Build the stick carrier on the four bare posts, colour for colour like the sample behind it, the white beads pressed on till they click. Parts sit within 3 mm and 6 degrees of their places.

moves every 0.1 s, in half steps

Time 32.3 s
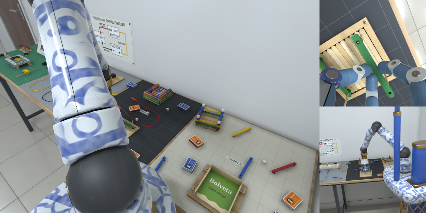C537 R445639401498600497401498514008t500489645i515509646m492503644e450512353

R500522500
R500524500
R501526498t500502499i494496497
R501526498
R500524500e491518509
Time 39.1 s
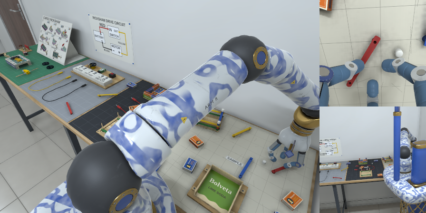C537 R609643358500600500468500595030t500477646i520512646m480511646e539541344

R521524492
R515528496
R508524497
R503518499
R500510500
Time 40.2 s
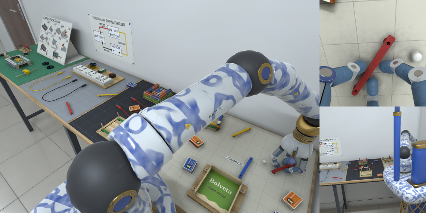C537 R613649357500600500468501595022t500481646i517510646m483509646e543548342

Ri496498500
Rt500505500i496497500m504498500
Rt500505500i496497500m504498500
Rt500500499i496497500m504498500
Rt500499500i496497500m499500500
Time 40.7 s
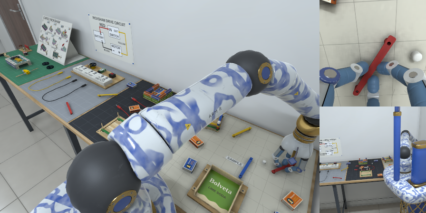C537 R613649357500600499468501595014t500484647i512507647m488508647e543548342

Rt500504498i497498498m503497498
Rt500508497i496498497m504497497
Rt500507498
R499500502i499497498m503496498
R499494502i500496499m501496499
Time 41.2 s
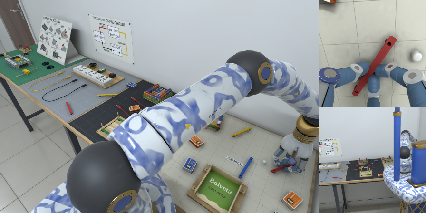C537 R613649357500600499468501595009t500485647i509507645m491507645e543548342

R497476503i501496500
R495446502500498500500t500506497m500496500
R481424505500496500500i498497499m502497499e473442508
R460416511500492500500e454426515
R435428519500490500500
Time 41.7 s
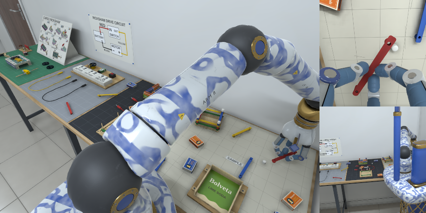C537 R607633359501600500464500593009t500485647i509507645m491507645e537536344

R413454525498490499500
R400478528497490501500
R395492530497488501500
R395498530497488501500
R395498530497488501500e432458516
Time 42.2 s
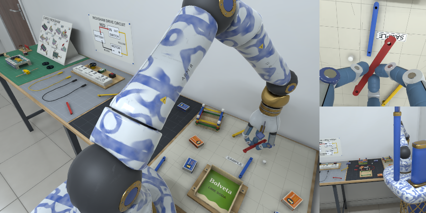C537 R581629366502600499455502589009t500485647i509507645m491507645e519518348

R395498530497490501500e433462514
R395500530500490500500e434466510
R396500528500490500500
R396500528497488501500
R398500529497488501500
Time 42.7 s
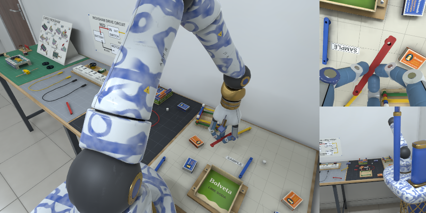C537 R553629374503600498446503584009t500485647i509507645m491507645e501509350

R397500531497490501500
R395498530498490499500
R396498528500490500500
R398500529499490502500e438488501
R398500529497488501500
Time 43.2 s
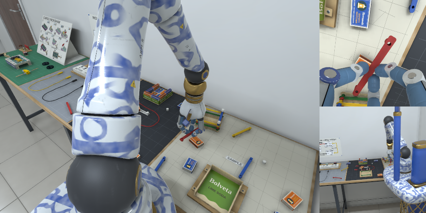C537 R525629382503600498438504579009t500485647i509507645m491507645e485504350

R395500530498488499500t500505498i498496498m502496498
R397500531500490500500
R398500529499490502500
R398500529497490501500
R397498531498488499500e438504497
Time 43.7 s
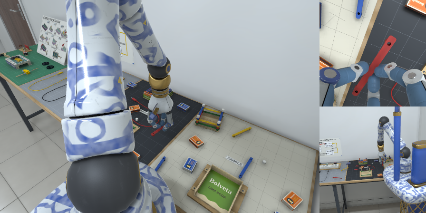C537 R497629390504600497431505572009t500485647i508507644m492507645e469503349

R397500531500488500500e438506497
R395500530499490502500
R398500529499490502500
R398502529500490500500
R398504529500488500500
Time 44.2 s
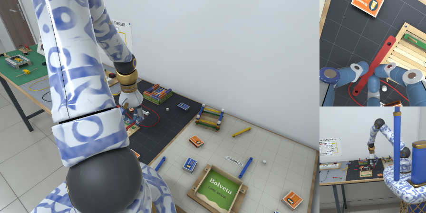C537 R470629399505600496424506565009t500485647i508507644m492507645e454505348

R407512527500490500500
R428524520
R453526512499498502500e471526511
R480514506
hold
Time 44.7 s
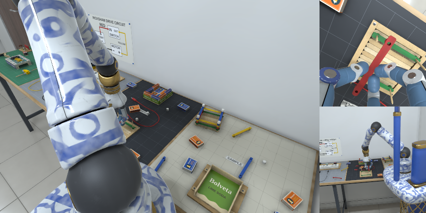C537 R456633403505600496422506562009t500485647i508507644m492507645e445511350

hold
hold
hold
R509504500499500497500
R515508500498500495500
R517510501498500495500
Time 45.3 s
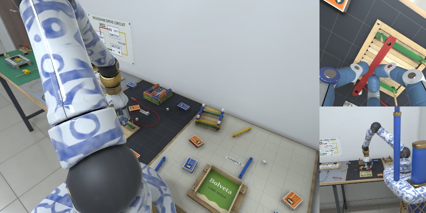C537 R458634403506600495422508562009t500485647i508507644m492507645e445512351

R515508500500500496500
R509506500
R503506499
R500508500
R502508501
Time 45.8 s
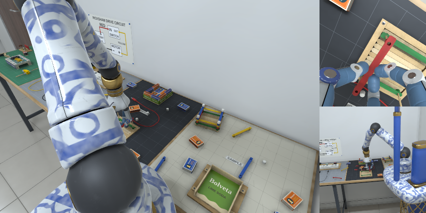C537 R460637403508600495422510562009t500485647i508507644m492507645e444513352

R502510501
R500514500
R498520499
R500524500
R500526500
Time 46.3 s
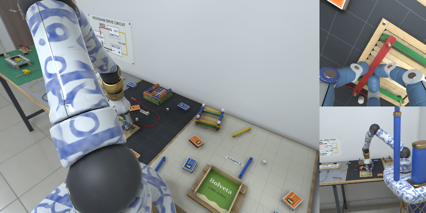C537 R460642403509600495422510562009t500485647i508507644m492507645e444516355

R501526498
R501522498
R500516500
R500508500
hold
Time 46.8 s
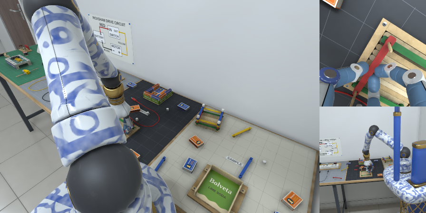C537 R460646403508600495422510562009t500485647i508507644m492507645e444519357

R501500498498500499500
hold
hold
R499500502i499497499m501497499
R498498504t500503498i502499500m498499500
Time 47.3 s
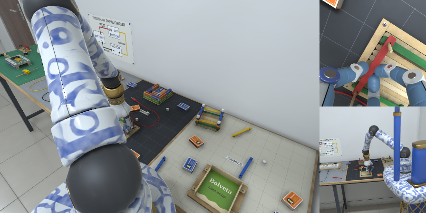C537 R460646403509599494422511562009t500485647i508507644m491507645e444520357

Rt500497499i507502501m493502501
Rt500493500i511504502m489504502
R500500500t500493500i511504502m490504502
hold
Ri503502500
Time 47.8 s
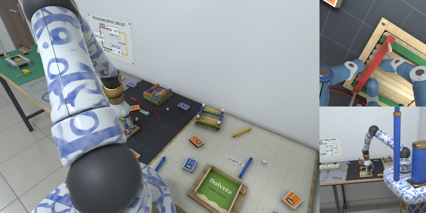C537 R459646403509599494422510562030t500477646i520511647m480511647e444520357

hold
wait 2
R500470500
R500438500502500501500
R501418498507500510500
R501420498510500517500e541436457
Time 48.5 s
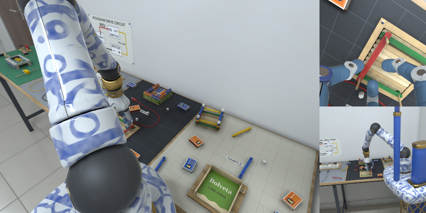C537 R459635403506600497422507562030t500477646i520512646m480511647e447512352

R503448499507500514500
R500480500
hold
R500500500500500500500
hold
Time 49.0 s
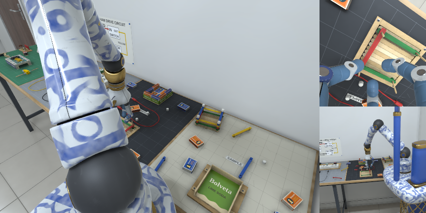C537 R459629403500600500422500562030t500477646i520512646m480511647e450507348

hold
B500501499
B504507491
B511518476
B519531459
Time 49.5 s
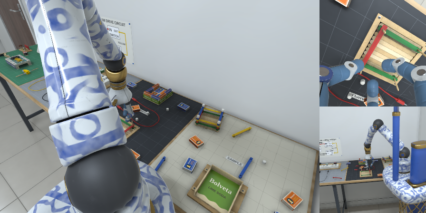C537 R461628405500600500424500564030t500477646i520512646m480511647e450507351

B526542446
B530548438
B532550434
B531549435
B528544442
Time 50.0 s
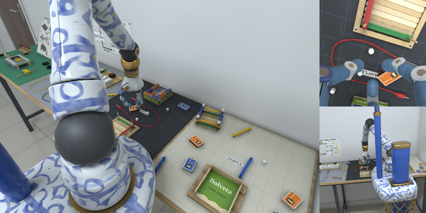C537 R472629429500600500440500580030t500477646i520512646m480511647e449507378

B522535454
B515524469
B507511485
R501498498
hold
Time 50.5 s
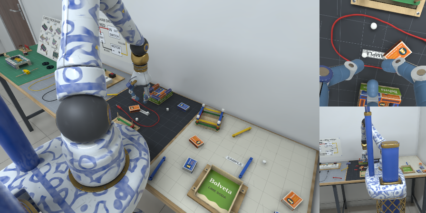C537 R479629438500600500448500585030t500477646i520512646m480511647e451507389

hold
hold
hold
hold
R471500502500486500500
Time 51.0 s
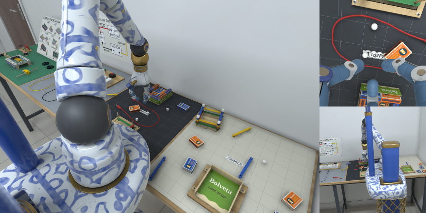C537 R479629438500600500448500585030t500477646i520512646m480511647e451507389

R438500506500472500500
R421498506500466500500
R416498507500464500500
R416500507500462500500
R414500506500460500500
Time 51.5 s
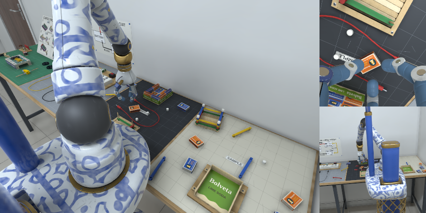C537 R459629440500600500425500566030t500477646i520512646m480511647e444506387

R414500506499462502500
R416500507499462502500
R416500507500462500500e465506495
R414500508502462501500e462508496
R415500508501462503500
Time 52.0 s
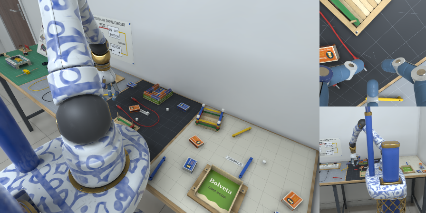C537 R436629441500600500407500536030t500477646i520512646m480511647e435507386

R416500507499462502500
R416500507500462500500
R414500506500462500500
R414500508501462503500
R415500508501462503500
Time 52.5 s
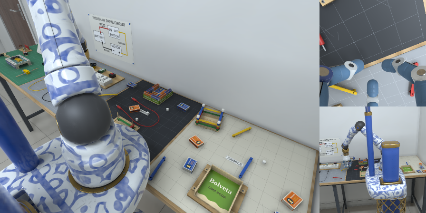C537 R414629443500600500400500501030t500477646i520512646m480511647e428510386

R415498508500462500500
R416500507500462500500e464524502
R416506507501462503500
R419514506501462503500
R425528506500462500500
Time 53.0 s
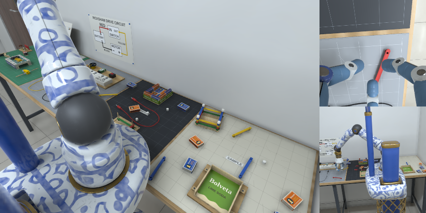C537 R391630446500600500406500466030t500477646i520512646m480511647e419517388

R435544504500464500500
R457558503501474503500
R479558502501486503500
R493538501502494501500
hold
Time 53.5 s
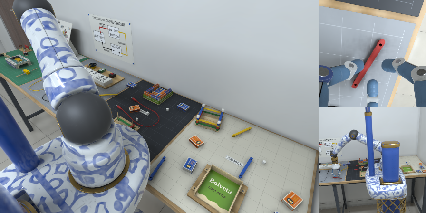C537 R381643447500600500415500448030t500477646i520512646m480511647e413529393

hold
hold
hold
hold
R495508507
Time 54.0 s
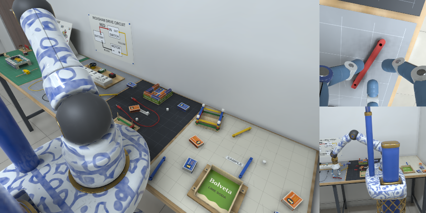C537 R381643447500600500415500448030t500477646i520512646m480511647e413529393

R492516514
R492524514500498500500
R496526509
R499524502
R500518500
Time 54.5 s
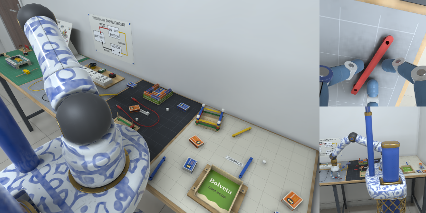C537 R379649449500600500415500447030t500477646i520512646m480511647e412535395

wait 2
Rt500502500i498499500m502499500
Rt500504500i496498500m504498500
hold
Rt500504500i496498500m504498500
Rt500504500i496498500m504498500
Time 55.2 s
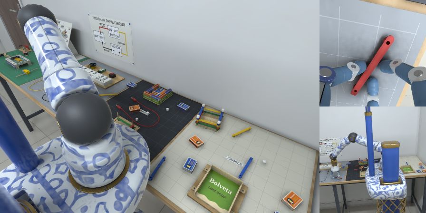C537 R379649449500600500415500447022t500481646i517510646m484510646e412535395

Rt500504500i496498500m504498500
Rt500504500i496498500m504498500
Rt500504500i496498500m504497500
Rt500499500i496497500m504497500
Rt500499500i496497500m499500500
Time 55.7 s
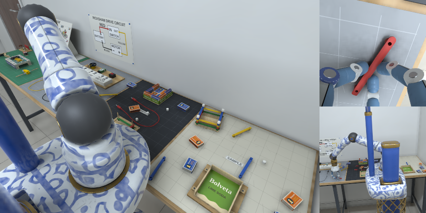C537 R379649449500600501415500447013t500484647i512508647m488507647e412535395

Ri496496500
Ri496497500
Rt500502499i498498499m503498499
Rt500506498i495497497m508495497
hold
